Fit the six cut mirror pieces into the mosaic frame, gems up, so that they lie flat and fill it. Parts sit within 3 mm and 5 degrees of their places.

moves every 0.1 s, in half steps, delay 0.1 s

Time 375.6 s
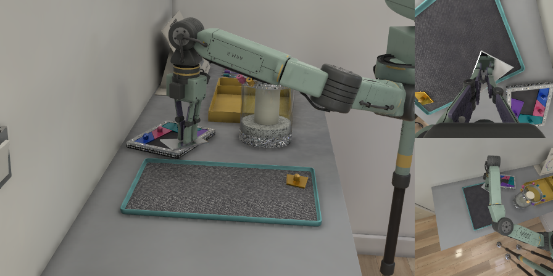C521 R490637623500600500423500564013e574601600

R465504608501594502500
R464510610501590502500
R462518614500584500500
R465530605500558500500
R472538588501530502500
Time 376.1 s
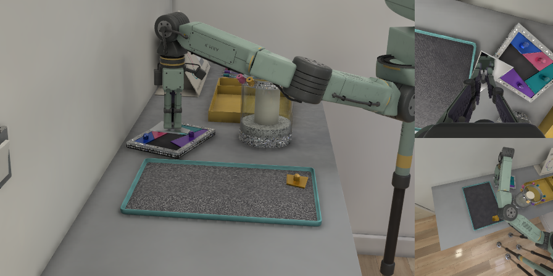C521 R480639653500600500497500600013e560601616

R482542554501510502500
R492540526
R498530508
R498516501
R499506498500500500500
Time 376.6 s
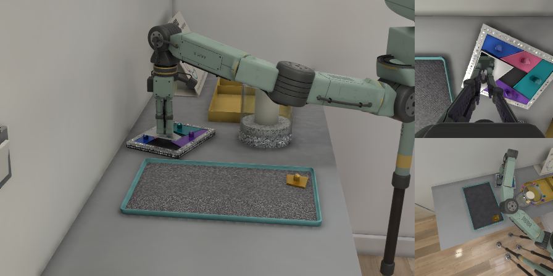C521 R476649666500600500510500599013e554605623

hold
R502500499
hold
hold
hold
